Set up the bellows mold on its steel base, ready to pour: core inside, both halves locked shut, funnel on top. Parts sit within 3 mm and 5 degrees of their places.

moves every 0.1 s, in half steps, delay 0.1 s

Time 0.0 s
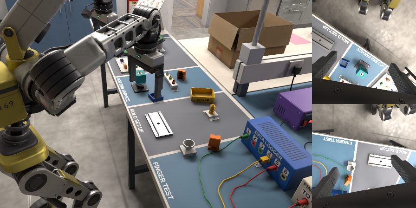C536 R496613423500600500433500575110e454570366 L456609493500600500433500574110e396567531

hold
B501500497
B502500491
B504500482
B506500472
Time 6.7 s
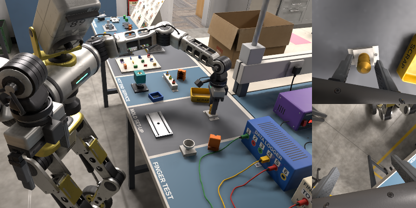C536 R448613344500600500532500595110e377570353 L570675480500600500502500600048e514608525

hold
hold
L500500500500500500469
hold
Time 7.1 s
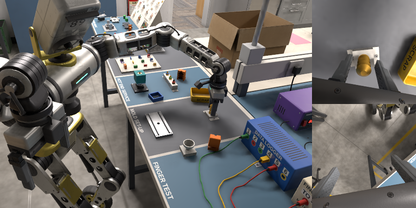C536 R448613344500600500532500595110e377570353 L570676480500600500502500600048e515608525

hold
hold
L500494500
L500480500
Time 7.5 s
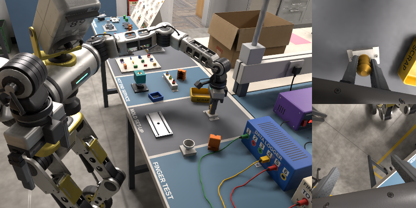C536 R448613344500600500532500595110e377570353 L570676480500600500502500600025e515608525

L497458497
L487440495500498500500e492468506
L464432488500496500500e485458516
L433436478500494500500e481458526
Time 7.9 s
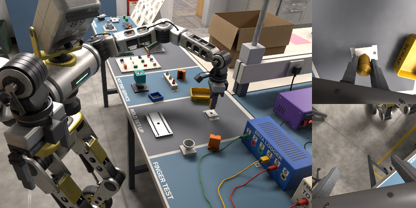C536 R448613344500600500532500595110e377571353 L567667479500600500501500600025e514604526

L409450469500492500500e477462532
L396468464501492502500
L390486462501490502500
L389496463500490500500
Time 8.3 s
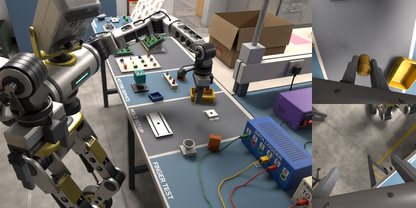C536 R448613344500600500532500595110e377570353 L547657472500600500495500600025e509596532

L389502463498490501500
L388508461499490503500e496484495
L393522463501492502500e501484484
L404538467501492502500e506492475
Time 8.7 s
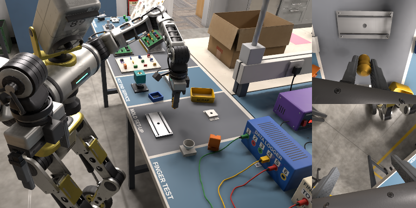C536 R448613344500600500532500595110e377570353 L523658464500600500488500599025e507593534

L429548475e511502475
L463550486
L487538495498498501500
L496520500
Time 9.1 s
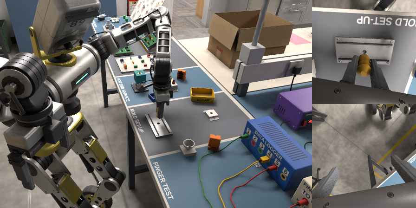C536 R448613344500600500532500595110e377570353 L511668460500600500485500599025e509593529

hold
hold
hold
L500510500
L500520500
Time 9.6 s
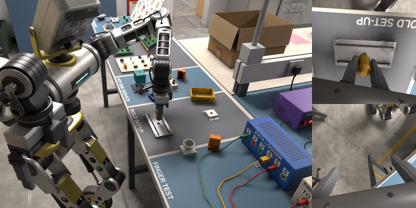C536 R448613344500600500532500595110e377570353 L511670460500600500484500599025e509594529

L500520500
L500514500
L500512500
L500512500
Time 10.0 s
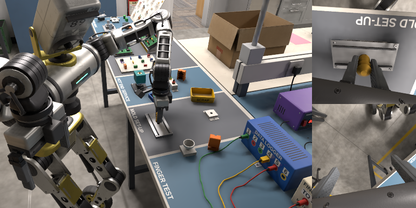C536 R448613344500600500532500595110e377570353 L511674460500600500484500599025e510596528

L500512500
L500512500
hold
hold
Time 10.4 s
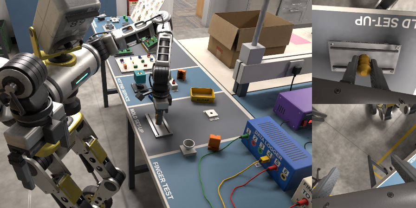C536 R448613344500600500532500595110e377570353 L511677460500600500484500599025e511597528

L500502500500500500537
hold
hold
hold
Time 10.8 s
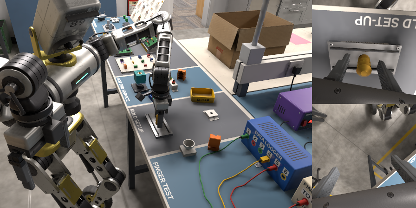C536 R448613344500600500532500595110e377570353 L511677460500600500484500599062e511597528

L500496500
L500478500
L501456502
L504436514500498500500e479470523
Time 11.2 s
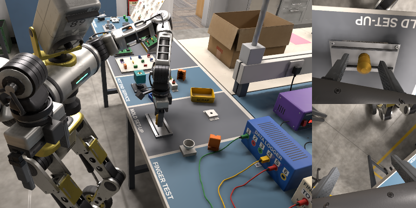C536 R448613344500600500532500595110e377570353 L511674460500600500484500599062e511596528

L510426533500494500500
L519436562500484500500
L529454588500476500500
L533474601501470502500
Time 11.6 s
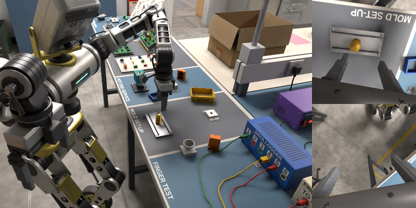C536 R448613344500600500532500595110e377571353 L514660470500600499476501597062e504592538

L535488605503466501500e448528583
L535496607502464499500e444534576
L535498607502464499500e446544569
L538502608502464499500e446546560
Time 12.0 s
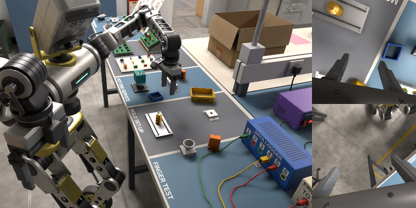C536 R448613344500600500532500595110e377570353 L521657493500600499452501588062e493599557

L538502608502464499500
L536502609502464499500
L537502611502464499500
L539500610502464499500
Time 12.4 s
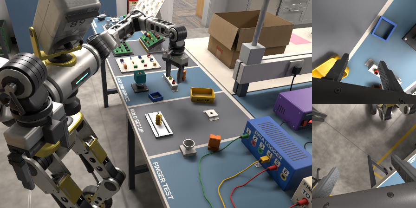C536 R448613344500600500532500595110e377571353 L529657516500600499430501572062e481609568

L538500608503464501500
L536502609503464501500
L538506608502466499500
L535510601502474499500
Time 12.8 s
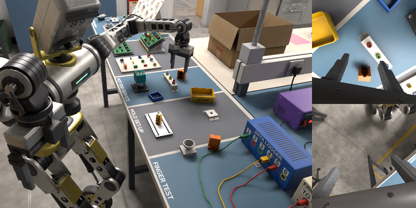C536 R448613344500600500532500595110e377571353 L536657540500600499414500551062e474617572

L532512589502482499500
L521518561504490498500
L512524532
L506518513
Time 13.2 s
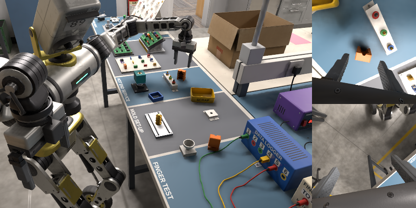C536 R448613344500600500532500595110e377571353 L541660556500600500409500541062e473619573

hold
hold
hold
L503518501500498500500
L503540503
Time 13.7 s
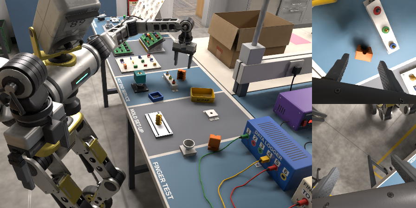C536 R448613344500600500532500595110e377571353 L542662557500600501409500541062e472619573

L502554504
L501558502
L500546500
L500530500
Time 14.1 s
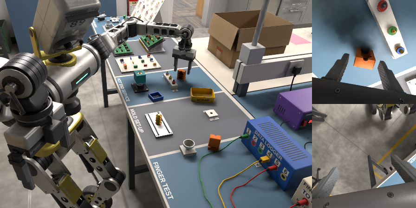C536 R448613344500600500532500595110e377571353 L542673557500600501408500540062e472620574

L500514500
hold
L500500500
hold
L500500500498500501469
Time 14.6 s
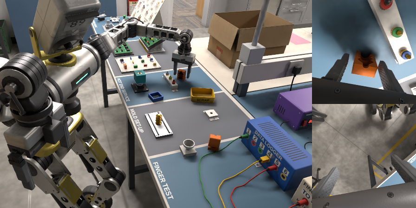C536 R448613344500600500532500595110e377571353 L542677557500600501408500540062e472620574

hold
L500500500500500500500
hold
L500496500
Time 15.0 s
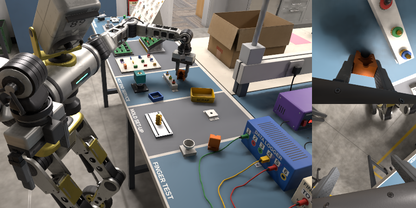C536 R448613344500600500532500595110e377571353 L542677557500600500408500540039e472620574

L500478500
L498452496500498500500
L494428481500494500500
L486412465500488500500
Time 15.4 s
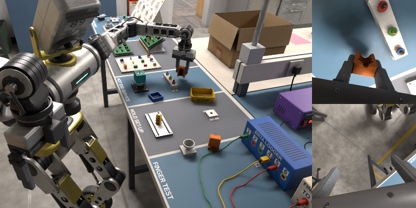C536 R448613344500600500532500595110e377571353 L542670557500600500408500539039e472620574

L477418440500482500500
L470436419500478500500
L463460405500476500500
L459478396498476501500
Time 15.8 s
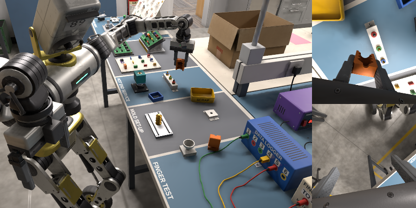C536 R448613344500600500532500595110e377571353 L537654542501600500403501525039e473618573

L457492392499474503500
L457498392499474503500
L457502392498474501500e532466479
L459502391498474501500e540458471
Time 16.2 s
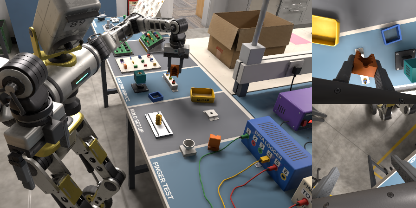C536 R448613344500600500532500595110e377571353 L528652519500600501400500506039e478614570

L459500391498476501500e545456464
L457502390498476501500e550454455
L457504390498474501500e553454447
L459506391498474501500e555452433
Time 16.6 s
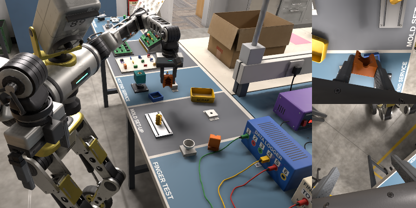C536 R448613344500600500532500595110e377570353 L519652495501600501401501488039e488604563

L459516391498476501500e556454424
L462528397497478499500e552462417
L469548417497482499500e546480427
L477562440498488501500
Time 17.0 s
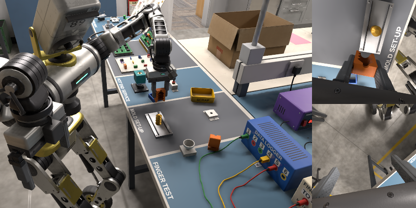C536 R448613344500600500532500595110e377571353 L510656473501600501404501471039e500594546

L490562467
L498552490
L499530498
L500510500
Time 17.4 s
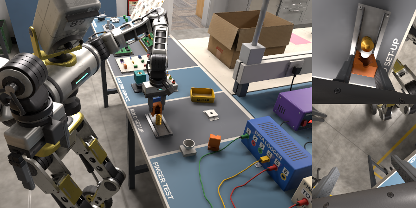C536 R448613344500600500532500595110e377570353 L508668467500600500405500467039e506596538

hold
hold
L502510499498498501500
L502520499
L501520502
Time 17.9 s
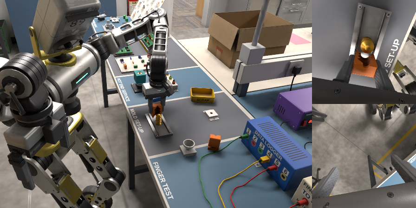C536 R448613344500600500532500595110e377570353 L508670467500600499406500467039e507597538

L500516500
L502512495
L504508489
L505502487
